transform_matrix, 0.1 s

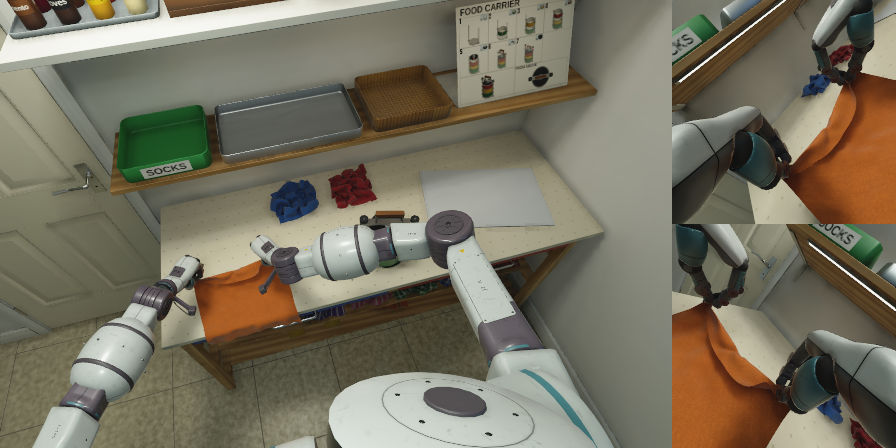R 775 183 901, 30 0 -95, 87 42 27, 0, tips 23 51 151, 30 70 154, 6 68 153. L 767 422 900, 30 0 -95, -86 44 -27, 0, tips 21 -53 151, 29 -68 154, 6 -68 152. Base. Camera 57 113 2036, 56 -14 -81, -27 -96 -2
right matrix: -0.399 0.866 0.301 0.775 0.908 0.419 -0.004 0.183 -0.130 0.272 -0.954 0.901; gripper: 0.000; thumb: 0.023 0.051 0.151; index: 0.030 0.070 0.154; middle: 0.006 0.068 0.153
left matrix: -0.417 -0.858 0.301 0.767 -0.900 0.437 -0.001 0.422 -0.131 -0.271 -0.954 0.900; gripper: 0.000; thumb: 0.021 -0.053 0.151; index: 0.029 -0.068 0.154; middle: 0.006 -0.068 0.152
base: 0.000 0.000 0.000

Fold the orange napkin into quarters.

right matrix: -0.402 0.874 0.271 0.752 0.908 0.419 -0.003 0.183 -0.116 0.245 -0.963 0.900; thumb: 0.025 0.071 0.143; index: 0.029 0.054 0.148; middle: 0.006 0.062 0.150
left matrix: -0.420 -0.866 0.271 0.746 -0.900 0.437 0.000 0.422 -0.118 -0.243 -0.963 0.899; thumb: 0.024 -0.070 0.144; index: 0.029 -0.054 0.148; middle: 0.006 -0.065 0.151
